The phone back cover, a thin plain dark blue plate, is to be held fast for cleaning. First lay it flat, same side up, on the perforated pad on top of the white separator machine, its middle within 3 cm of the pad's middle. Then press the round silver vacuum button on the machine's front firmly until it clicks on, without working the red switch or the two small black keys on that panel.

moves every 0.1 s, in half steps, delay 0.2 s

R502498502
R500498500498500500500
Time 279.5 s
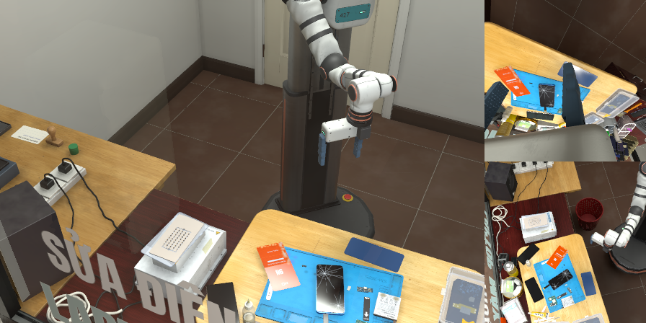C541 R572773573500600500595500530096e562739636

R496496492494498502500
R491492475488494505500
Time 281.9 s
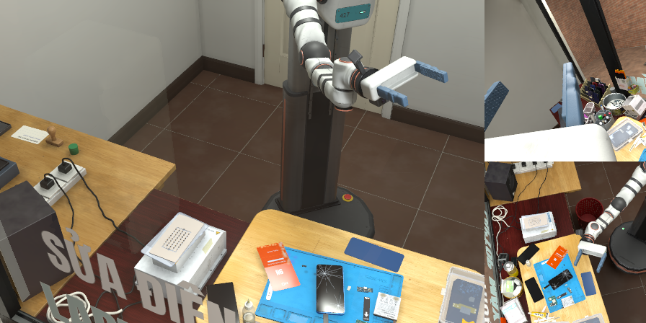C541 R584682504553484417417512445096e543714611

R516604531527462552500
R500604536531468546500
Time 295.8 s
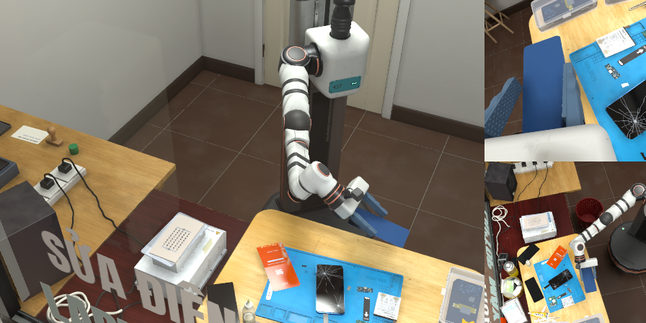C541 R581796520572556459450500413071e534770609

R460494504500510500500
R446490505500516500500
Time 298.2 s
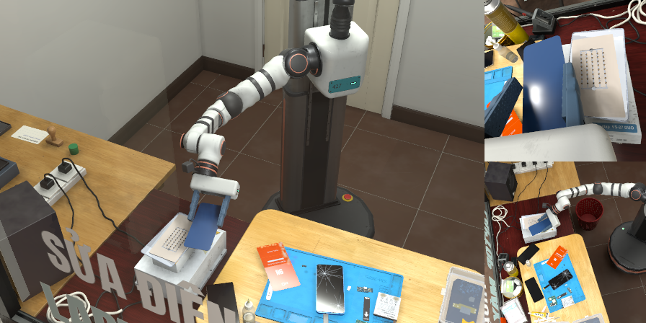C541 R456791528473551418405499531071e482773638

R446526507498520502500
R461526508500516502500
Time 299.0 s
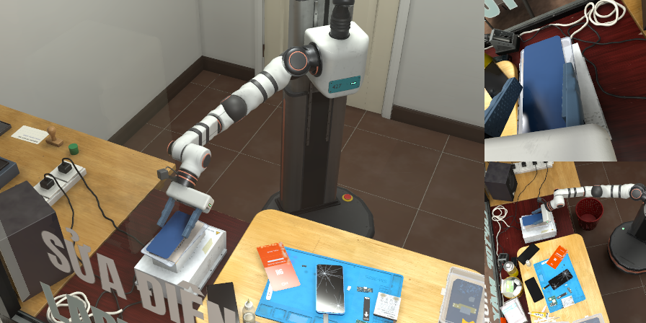C541 R437799530456550425413500550071e486773633

hold
hold
R504498500
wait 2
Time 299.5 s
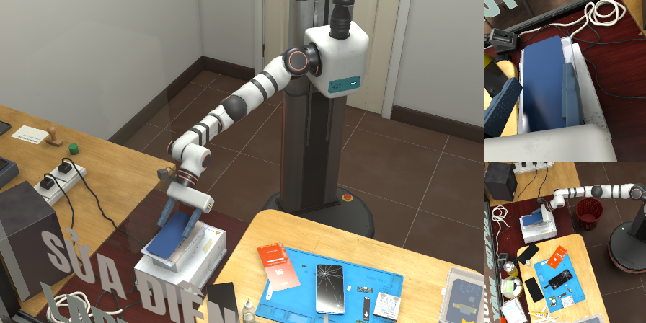C541 R437799530457550425413500550071e486773633

hold
R504500504
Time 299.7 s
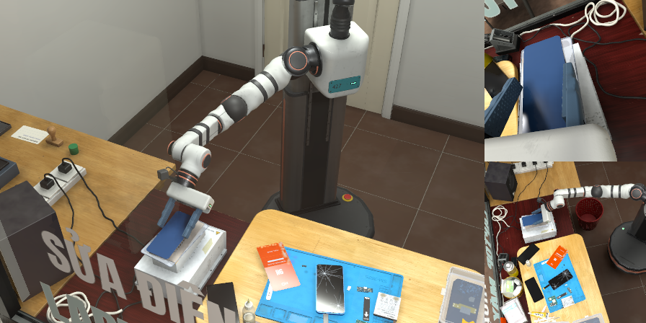C541 R437799530457550425413499550071e486773633

R504502504
R504504504
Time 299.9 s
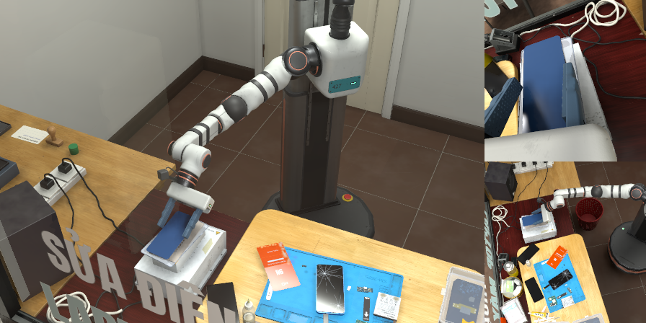C541 R437799530457550425413500550071e486773633

R506506506
R506506506
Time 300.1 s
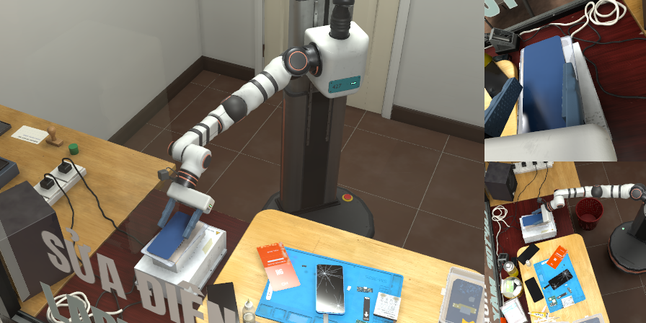C541 R437800530457550425413500550071e486773633

R504506506500502500500
R504506506
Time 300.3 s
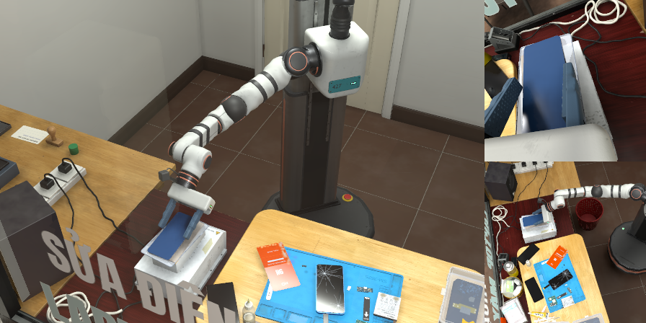C541 R437801531457550425413499550071e485774634

R504506506
R504506504
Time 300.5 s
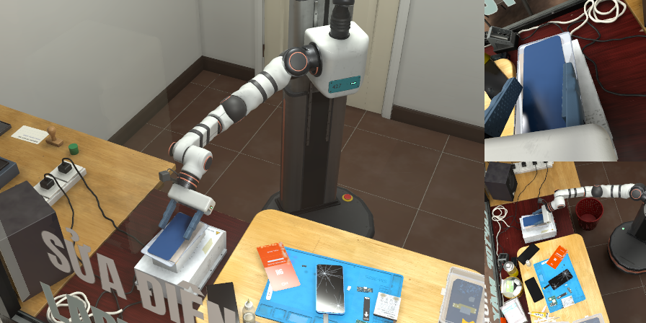C541 R437801531456550425414500551071e485774634

R504504504
R502504504
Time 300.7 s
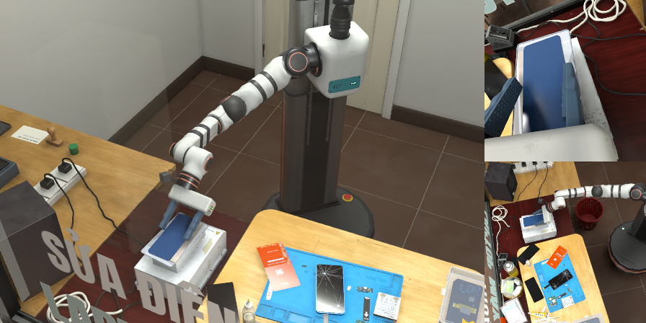C541 R438802531456550425414500551071e485775635

R502504502
R504504502
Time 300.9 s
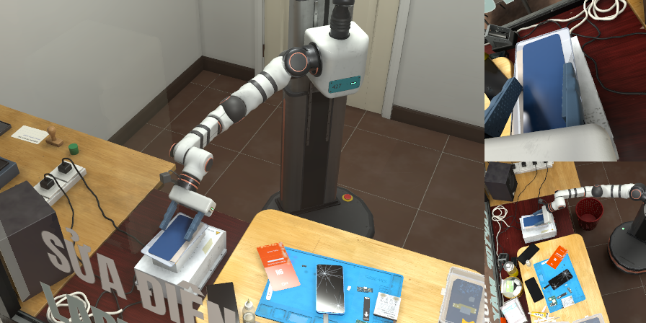C541 R438803531456550426414499551071e485775635

R504504502500500500500
R502498502500500500500
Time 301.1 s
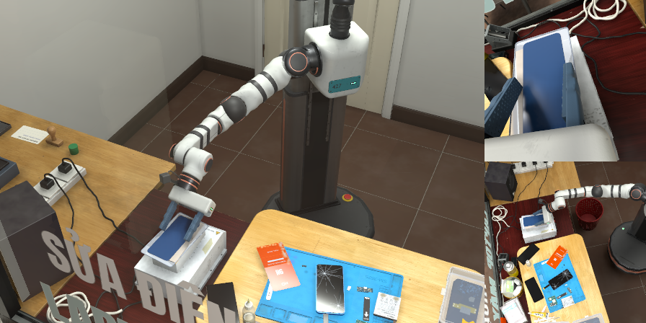C541 R437803531456550425414500551071e485775635

hold
hold
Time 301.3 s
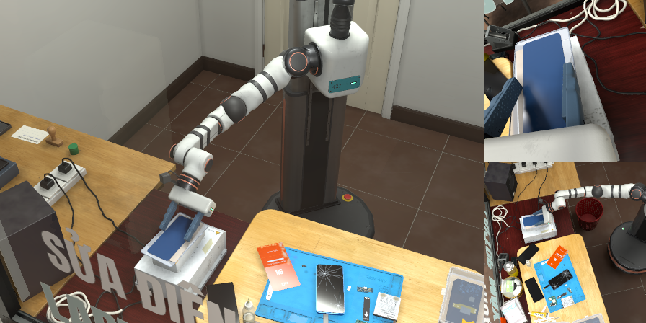C541 R437803531456550425414500551071e485775635

R504498502
hold
hold
